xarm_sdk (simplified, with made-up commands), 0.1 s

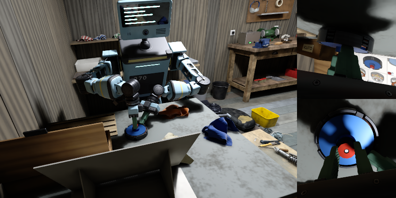R 577 -163 59, 0 0 -100, -99 13 0, 27. L 536 -122 40, 59 -59 -55, 70 71 -1, 0. Base. Camera 1360 -221 558, -90 16 -42, 20 98 -7
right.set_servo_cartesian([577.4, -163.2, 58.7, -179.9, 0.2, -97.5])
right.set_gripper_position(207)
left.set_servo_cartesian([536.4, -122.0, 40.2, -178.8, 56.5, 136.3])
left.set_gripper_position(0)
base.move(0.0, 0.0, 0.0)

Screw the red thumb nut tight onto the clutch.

right.set_servo_cartesian([577.9, -163.1, 58.2, -179.9, 0.2, -97.5])
right.set_gripper_position(160)
left.set_servo_cartesian([536.2, -121.3, 27.6, -178.7, 54.8, 136.6])
